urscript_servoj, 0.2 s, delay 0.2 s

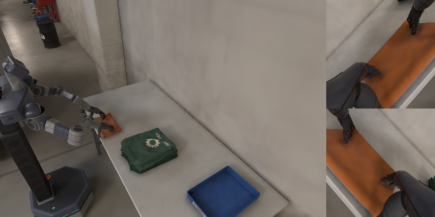R joints 50 83 -116 107 38 -46 67, 482 -154 23, 0 0 -100, 97 26 0, 96, tips 15 -12 123, 21 105 124, 4 106 125, -13 106 121, -28 104 102. L joints 38 57 -96 103 26 -70 57, 482 57 24, 0 0 -100, -97 25 0, 96, tips 15 12 123, 21 -97 126, 4 -106 125, -13 -107 122, -28 -104 103. Torso joints 549. Base. Camera 215 -1534 1231, 41 70 -59, 86 -51 -1
servoj([0.8778, 1.4469, -2.0259, 1.8649, 0.6598, -0.8103, 1.1699]) # right
rq_move(0) # right
set_thumb([0.015, -0.012, 0.123]) # right
set_index([0.021, 0.105, 0.124]) # right
set_middle([0.004, 0.106, 0.125]) # right
set_ring([-0.013, 0.106, 0.121]) # right
set_little([-0.028, 0.104, 0.102]) # right
servoj([0.6571, 1.0016, -1.6734, 1.7989, 0.4622, -1.2233, 0.9921]) # left
rq_move(0) # left
set_thumb([0.015, 0.012, 0.123]) # left
set_index([0.021, -0.097, 0.126]) # left
set_middle([0.004, -0.106, 0.125]) # left
set_ring([-0.013, -0.107, 0.122]) # left
set_little([-0.028, -0.104, 0.103]) # left
set_torso([0.549])
set_base([0.000, 0.000, 0.0000])

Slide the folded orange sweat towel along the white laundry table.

servoj([0.9139, 1.4016, -2.0367, 1.8870, 0.5523, -0.8099, 1.2021]) # right
rq_move(1) # right
set_thumb([0.015, -0.011, 0.123]) # right
set_index([0.021, 0.109, 0.123]) # right
set_middle([0.005, 0.106, 0.125]) # right
set_little([-0.028, 0.105, 0.102]) # right
servoj([0.6892, 0.9735, -1.7090, 1.8230, 0.3874, -1.1967, 1.0160]) # left
set_index([0.021, -0.097, 0.127]) # left
set_little([-0.028, -0.105, 0.102]) # left
set_base([0.000, 0.000, -0.0002])
